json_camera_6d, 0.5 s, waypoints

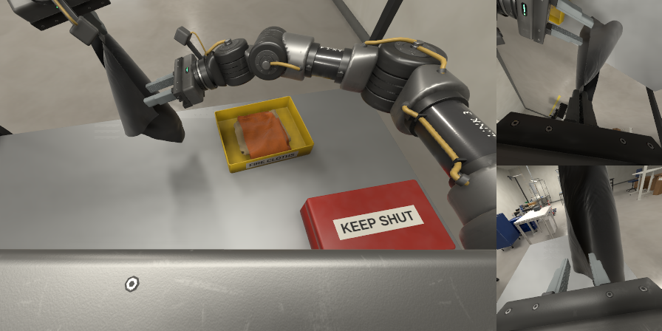R -222 -164 521, -94 25 21, -12 -87 48, 36. L -277 -251 411, -11 -9 99, -91 42 -7, 3. Base. Head 0 61. Camera 672, 0 -48 -87
{"right": {"position": [-0.222, -0.164, 0.521], "rotation": [-0.307, -0.430, -0.849, -0.121, -0.867, 0.483], "gripper": 0.036}, "left": {"position": [-0.277, -0.251, 0.411], "rotation": [0.407, 0.904, 0.132, -0.906, 0.418, -0.065], "gripper": 0.003}, "base": [0.000, 0.000, 0.000], "head": [0.001, 1.065]}

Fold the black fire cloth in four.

{"right": {"position": [-0.247, -0.158, 0.525], "rotation": [-0.295, -0.429, -0.854, -0.134, -0.866, 0.481], "gripper": 0.036}, "left": {"position": [-0.276, -0.251, 0.411], "rotation": [0.406, 0.904, 0.132, -0.907, 0.416, -0.066], "gripper": 0.000}, "base": [0.000, 0.000, 0.000], "head": [0.001, 1.065]}
